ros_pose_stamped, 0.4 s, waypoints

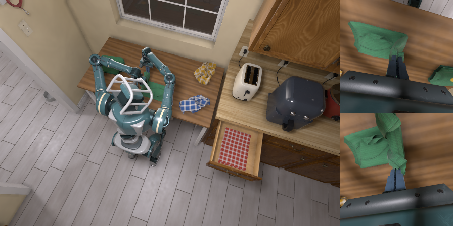R 494 71 988, -9 0 -100, 1 100 0, 2. L 350 72 988, 21 0 -98, 0 100 0, 4. Base. Camera -405 -406 2278, 41 12 -91, 32 -95 2
right_pose: {position: {x: 0.4945, y: 0.0707, z: 0.9878}, orientation: {x: -0.005, y: -0.999, z: -0.001, w: 0.044}}
right_gripper: {position: 0.0020}
left_pose: {position: {x: 0.3502, y: 0.0723, z: 0.9878}, orientation: {x: 0.000, y: 0.995, z: -0.002, w: 0.104}}
left_gripper: {position: 0.0038}
base: {forward: 0.0000, left: 0.0000, turn_left: 0.000}

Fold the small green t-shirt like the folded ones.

right_pose: {position: {x: 0.4939, y: 0.0900, z: 0.9884}, orientation: {x: -0.005, y: -0.999, z: -0.001, w: 0.043}}
right_gripper: {position: 0.0000}
left_pose: {position: {x: 0.3489, y: 0.0923, z: 0.9880}, orientation: {x: 0.000, y: 0.995, z: -0.001, w: 0.103}}
left_gripper: {position: 0.0059}
base: {forward: -0.0002, left: -0.0197, turn_left: 0.000}
